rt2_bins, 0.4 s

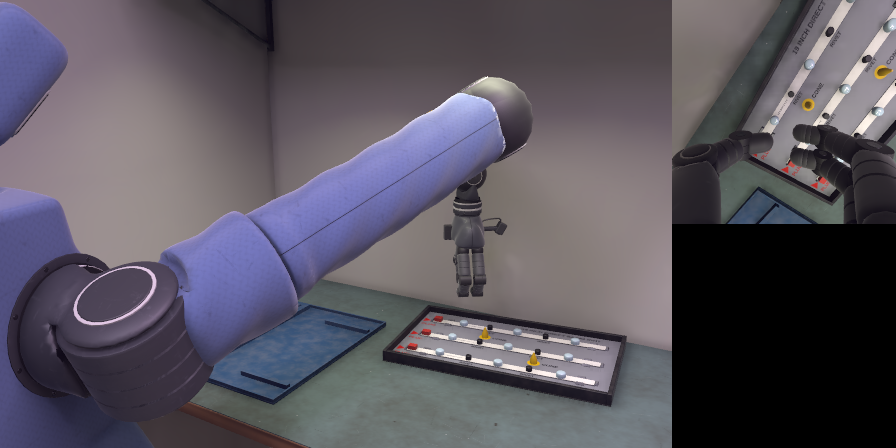R 955 -343 99, 0 0 -100, -89 -45 0, 21, tips 0 -24 163, 15 19 161, -15 18 160. Base. Camera -411 -719 635, 86 44 -26, 44 -90 -3

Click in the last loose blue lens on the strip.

0 103 108 148 128 128 128 226 128 129 128 128 128 128 128 128 128 128 128 128
